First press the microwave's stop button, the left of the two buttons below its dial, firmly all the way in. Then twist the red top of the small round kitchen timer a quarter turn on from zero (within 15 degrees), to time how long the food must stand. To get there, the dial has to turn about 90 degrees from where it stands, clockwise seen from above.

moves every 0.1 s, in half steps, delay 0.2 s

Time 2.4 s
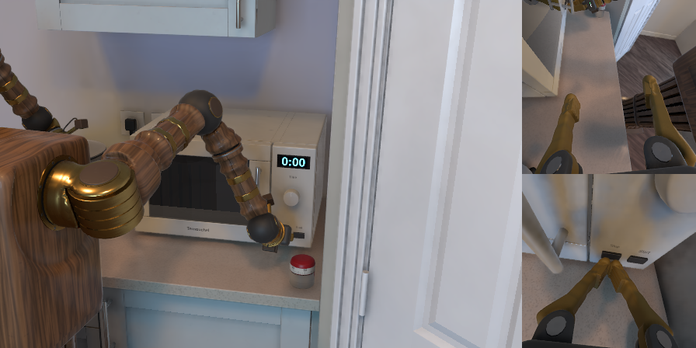C519 R519660586522552583597500474000e471564529 L402621579570563466493458409100e338530547

R504498535500500500500
R505498539
hold
hold
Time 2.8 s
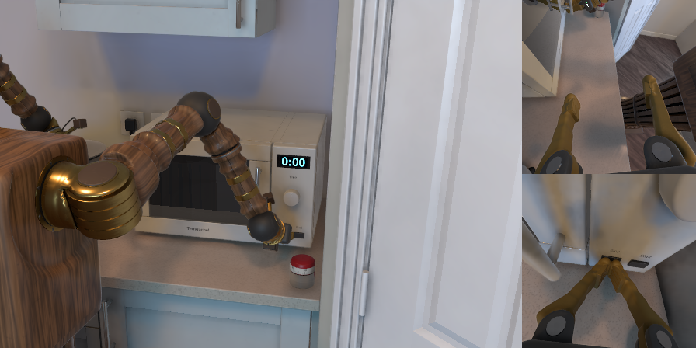C519 R519660588523553582596500473000e470565530 L401621578570563466492459409100e338530547

L503502505
hold
hold
R502498526
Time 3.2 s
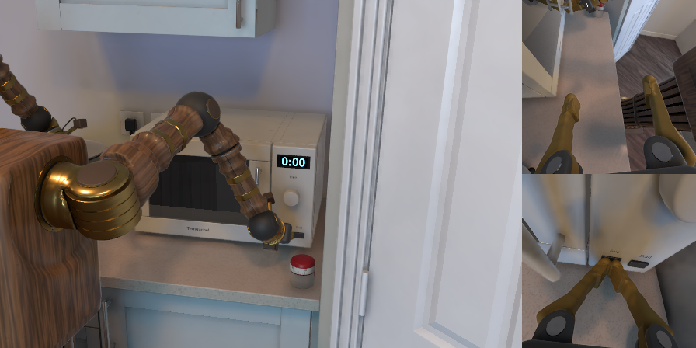C519 R519660588522553582596500474000e470565530 L402621577570563466492459409100e339530548

R500496508e508516500 L500502506
R495492475503502499500e505500497
R487484441503506499500e496492499
R484476416505520497500e463492512 L499498496
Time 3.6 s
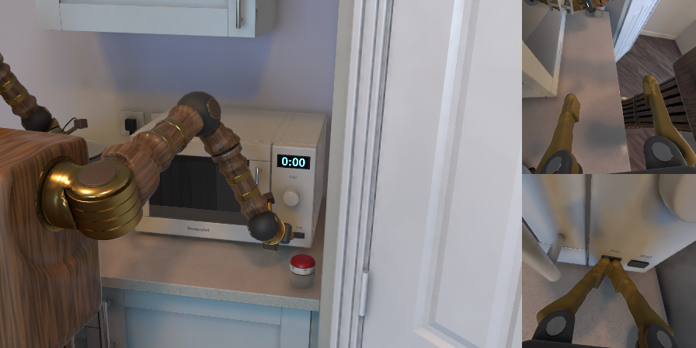C519 R519660588522553582596500474000e470565530 L402621578570563466493459409100e339530548

R482472402506534495500e437494520
R484470411506544494500
R485472420506550494518
R486474422507554492500
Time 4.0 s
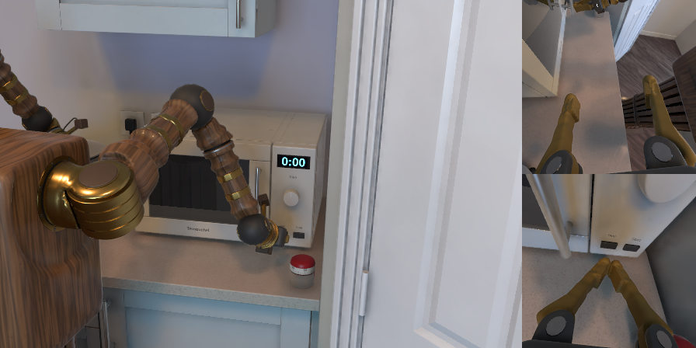C519 R517657578532550581593499464000e466561530 L402621578570563466493459409100e338530547

R485474420509554492536 L499498496
R486476418507554492500
R486480418507554492522e436504509
R488484419507554492500
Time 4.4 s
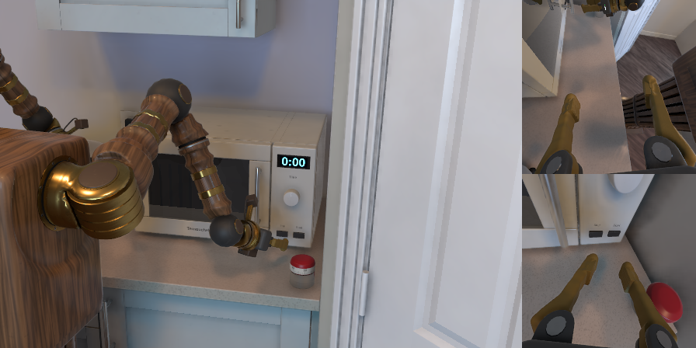C519 R515653566554546570580498440037e454559533 L402621578570563465492458409100e339530547

R488490417509554492529 L499498497
R495502417509554492500e477518507
R501518423507554492512e497528510
R513536437507552492500e515544513
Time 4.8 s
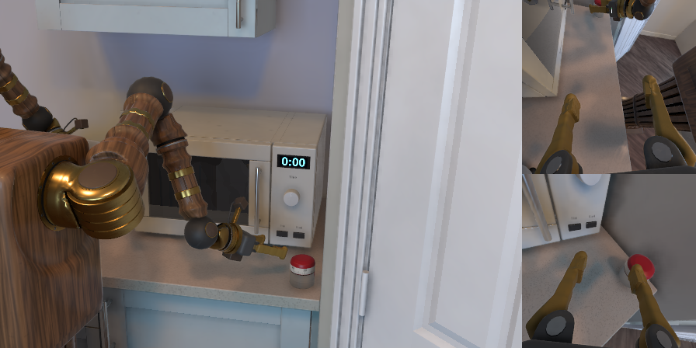C519 R513651554574541554560498420076e444559534 L402621579570563465492458409100e339530547

R521548454506548494500
R523550472504538495500
R520542483503526497500
R514528490
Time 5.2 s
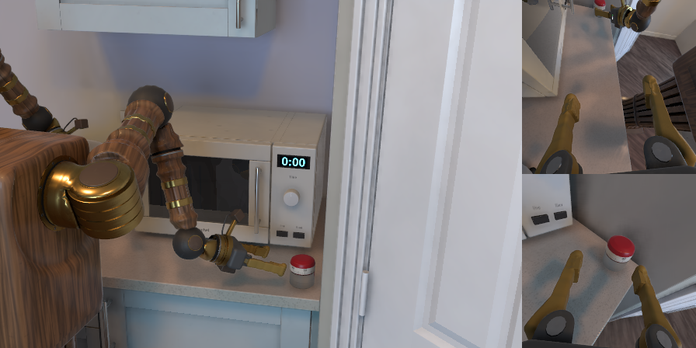C519 R514655546586536536539500408080e444563535 L402621579570563465492458409100e338530547

R509514492
hold
hold
hold
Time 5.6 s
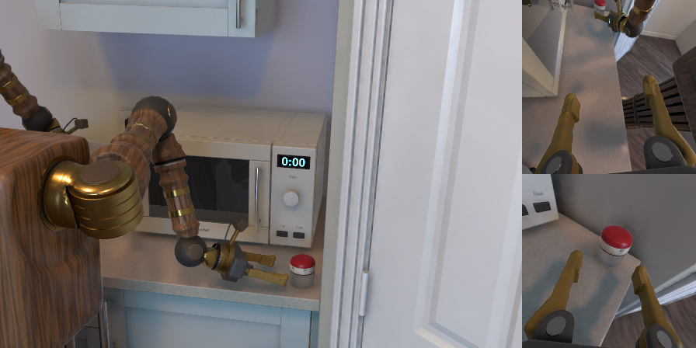C519 R517661545590535527528500404080e446569536 L402621579570563466493458409100e338530547

hold
hold
hold
R500496494
hold
